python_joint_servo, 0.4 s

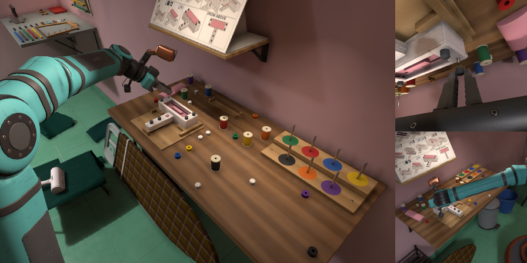R joints -43 9 98 -50 62 87, 704 403 89, 67 -29 -68, 39 92 -1, 12. Camera 214 -334 588, 51 59 -63, 74 -67 -3
arm.servo_j([-0.758, 0.159, 1.704, -0.867, 1.077, 1.513])
arm.gripper.move(0.012)

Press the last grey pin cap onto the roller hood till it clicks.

arm.servo_j([-0.757, 0.156, 1.715, -0.866, 1.061, 1.510])
arm.gripper.move(0.000)
